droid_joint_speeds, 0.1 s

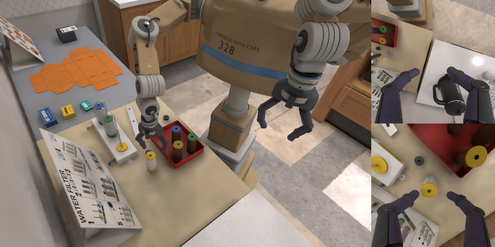R joints 89 5 -117 62 -65 11 38, 458 -155 142, 0 0 -100, -36 93 0, 54, tips 0 -36 146, 0 35 147. L joints 138 19 -120 86 -84 45 56, 406 238 462, 0 0 -100, -1 100 0, 54, tips 0 35 146, 0 -35 147. Torso joints 630. Base. Camera 871 255 888, -58 -37 -72, -56 82 4

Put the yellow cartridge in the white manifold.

[-0.06, -0.05, -0.05, -0.20, 0.05, 0.07, -0.08, 0.57, 0.000, 0.000, 0.000, 0.000, 0.000, 0.000, 0.00, 0.00, 0.00, 0.00, 0.00, 0.00, 0.00, 0.57, 0.000, 0.000, 0.000, 0.000, 0.000, 0.000, 0.000, 0.000, 0.000, 0.00]
